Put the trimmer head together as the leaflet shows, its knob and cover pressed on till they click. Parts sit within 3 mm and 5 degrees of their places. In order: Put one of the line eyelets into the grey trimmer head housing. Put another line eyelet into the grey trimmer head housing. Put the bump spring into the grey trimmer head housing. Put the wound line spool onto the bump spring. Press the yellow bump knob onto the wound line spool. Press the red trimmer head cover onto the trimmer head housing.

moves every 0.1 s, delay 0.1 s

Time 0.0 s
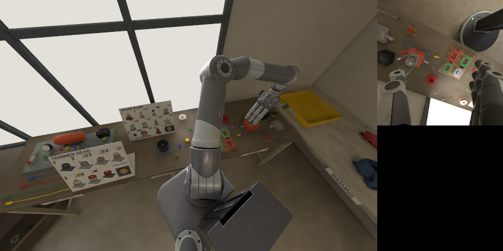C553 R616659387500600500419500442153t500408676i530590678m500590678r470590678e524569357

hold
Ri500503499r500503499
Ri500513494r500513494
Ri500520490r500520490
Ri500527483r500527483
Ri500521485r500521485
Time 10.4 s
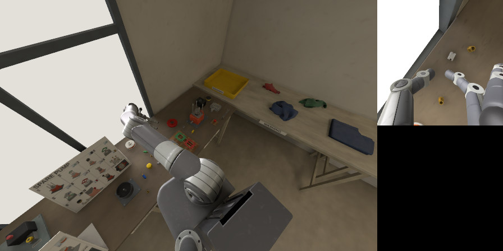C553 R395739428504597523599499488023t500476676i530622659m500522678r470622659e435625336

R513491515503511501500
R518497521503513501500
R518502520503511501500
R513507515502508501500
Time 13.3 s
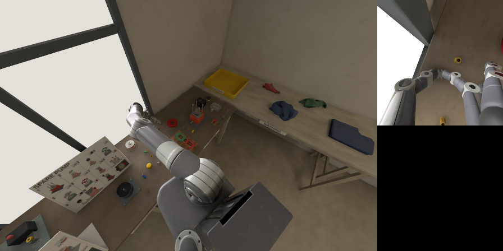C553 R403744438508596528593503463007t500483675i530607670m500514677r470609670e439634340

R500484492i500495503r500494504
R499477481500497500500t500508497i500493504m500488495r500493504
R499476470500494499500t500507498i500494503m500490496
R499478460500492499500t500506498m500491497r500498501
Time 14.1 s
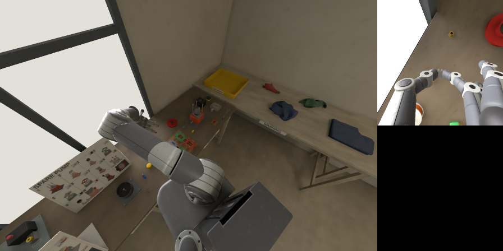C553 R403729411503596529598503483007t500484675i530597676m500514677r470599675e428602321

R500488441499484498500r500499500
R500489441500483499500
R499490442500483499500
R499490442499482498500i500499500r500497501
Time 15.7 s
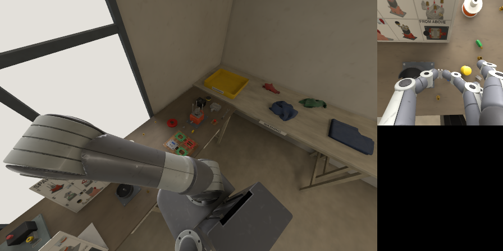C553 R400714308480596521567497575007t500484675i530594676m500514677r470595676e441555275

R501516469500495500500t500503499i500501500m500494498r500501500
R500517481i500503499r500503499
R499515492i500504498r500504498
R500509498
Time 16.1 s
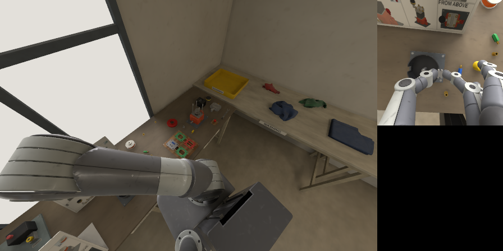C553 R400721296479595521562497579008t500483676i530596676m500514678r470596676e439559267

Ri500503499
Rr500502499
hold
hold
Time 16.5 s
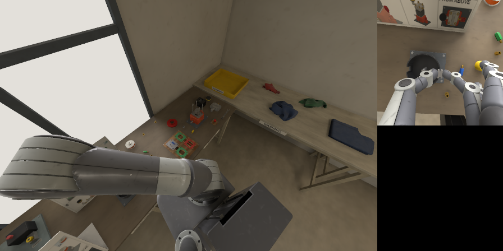C553 R400722296478596520562497579008t500483676i530600674m500514678r470599674e437561268

R500502499
R500504499500501500500
R500505500
R500505500
R500505500
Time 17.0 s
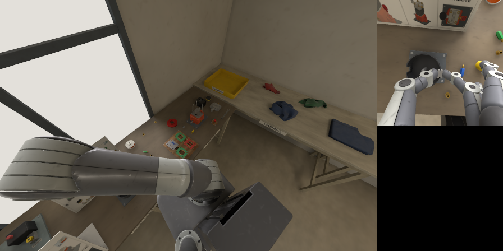C553 R400723296479596520562497578008t500483676i530600674m500514678r470599674e436562268

R500505500
R500505500
R500505501
R500505501
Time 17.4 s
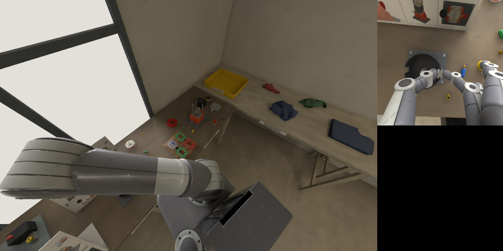C553 R400726296479596520562497578008t500483676i530600674m500514678r470599674e434564268

R500505500
R500505499
R500505500e497505498
R500503500
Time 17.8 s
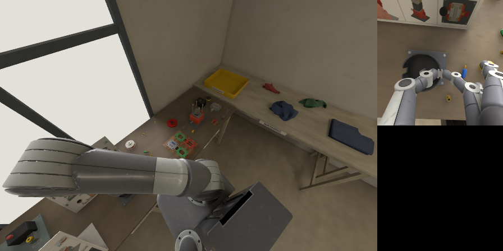C553 R400728296479596520562497578008t500483676i530600674m500514678r470599674e433566269

hold
hold
hold
Rt500501499m500497499
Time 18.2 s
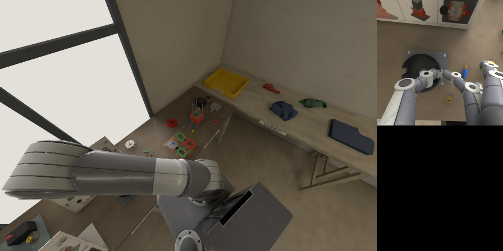C553 R400729296479596520562497578008t500483676i530600674m500514678r470599674e432567268

Rt500499500m500501500
Rt500498500m500502500
Rt500497500m500503500
Rt500497500m500503500
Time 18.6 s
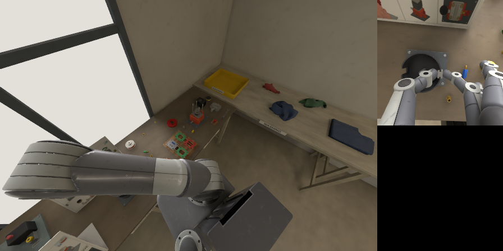C553 R400729296479596520562497578011t500482676i530600674m500516678r470599674e432567268

Ri500505498r500505498
Ri500514491r500514492
Ri500515490r500516490
R500491500i500516488r500516489
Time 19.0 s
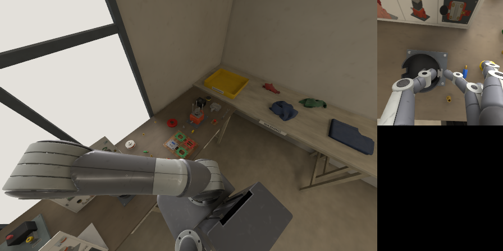C553 R400729296479596520562497578016t500479676i530605671m500519678r470605671e432567268

R501481500500501501500i500512491r500512491
R501475500i500509493r500508494
R500475501500500500500r500504496
R500483500r500502498
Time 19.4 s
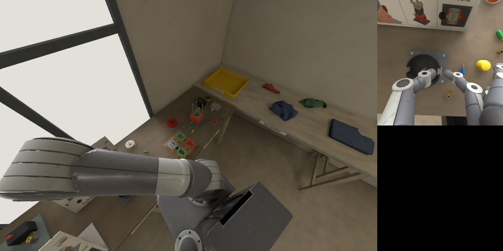C553 R400722296478595521563498577017t500479676i530622659m500519678r470622659e437561267

Ri500501499r500503497
hold
hold
R502491503t500497500m500503500
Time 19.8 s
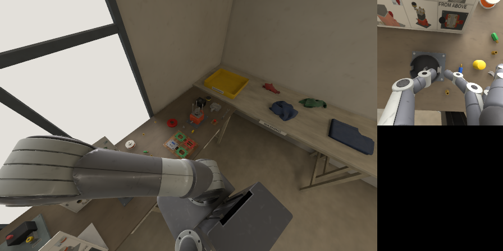C553 R400718296478595520563498578017t500479676i530624657m500519678r470622659e440558265

R505483507500499500500t500496500m500504500
R512480514499495498500
R519481522498491497500
R522487527497487496500
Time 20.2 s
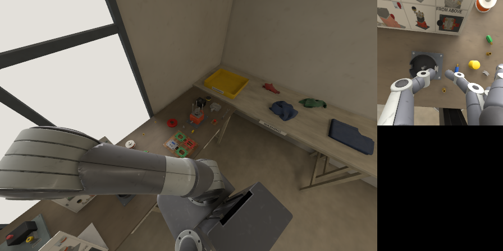C553 R403712299479596519560497580023t500476676i530625657m500522678r470623659e444552269

R523493528497485495500
R523496527497485495500
R523499527498484495500
R525504528498483494500
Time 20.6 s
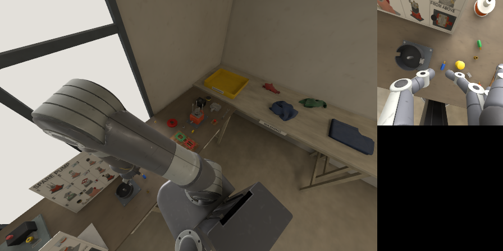C553 R413708310481598511542497591024t500475676i530625657m500523678r470623659e452546289

R526508529497482493500
R528514533498479492500
R531520535499477491500
R530525533499478491500
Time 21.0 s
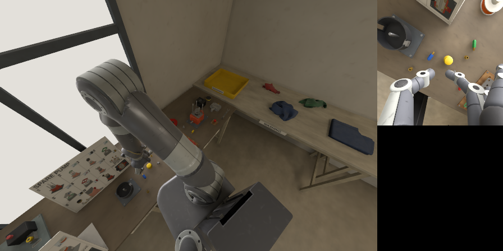C553 R425712323489599504513497599024t500475676i530625657m500523678r470623659e457548308

R526527530500482493500
R519527522501488496500
R513524514501494498500
R507520507
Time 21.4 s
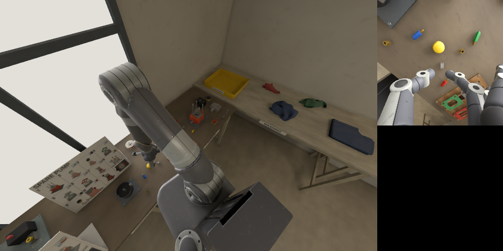C553 R436723335498600502486498599024t500475676i530625657m500523678r470623659e455558322

R503514502
R501507501
hold
hold
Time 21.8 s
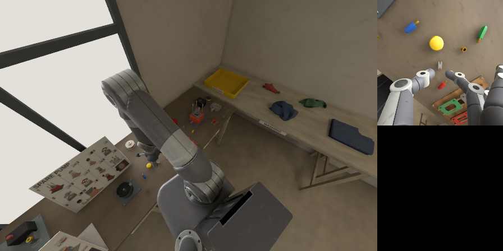C553 R438730338499600502484498599024t500475676i530625657m500523678r470623659e452563325

R500501500
R501508501
R502516503500500499500
R502523502
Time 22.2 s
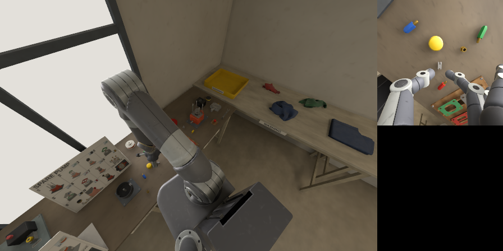C553 R438731338499600503484497599024t500475676i530625657m500523678r470623659e451565326

R500527500
R500523500
R500515500
R500507500
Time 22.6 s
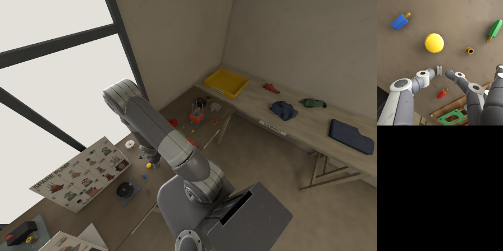C553 R439742338500600502484498599024t500475676i530625657m500523678r470623659e445574329

hold
hold
Rt500504500m500496500r500502498
Rt500505500m500495500
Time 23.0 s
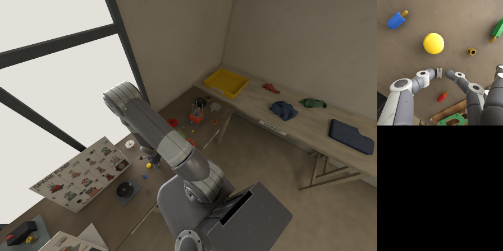C553 R439744338500600502484498599024t500475676i530625657m500523678r470623659e444576329

Rt500505500m500495500
Rt500505500m500495500
Rt500505500m500495500
Rt500505500m500495500
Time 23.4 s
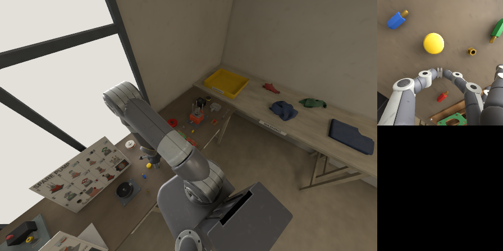C553 R439744338500600503484498599012t500481676i530625657m500517678r470622660e444576329

Rt500505500m500494500
Rt500503499i500499501m500494498r500502498
Rt500506497i500493506m500488494r500499501
Rt500510495m500483491r500495504
Ri500492506m500485493r500492506
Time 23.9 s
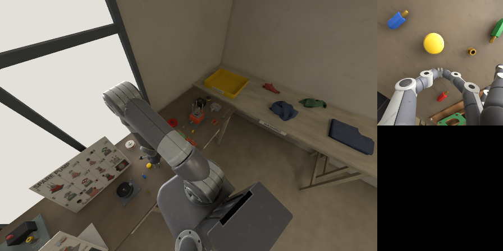C553 R439743338500600503484497599008t500483676i530623658m500514678r470621661e444576329

Rt500511496i500492506m500484494r500492506
Ri500492506m500484493r500492506
Ri500492505r500492505
Ri500492505m500483493
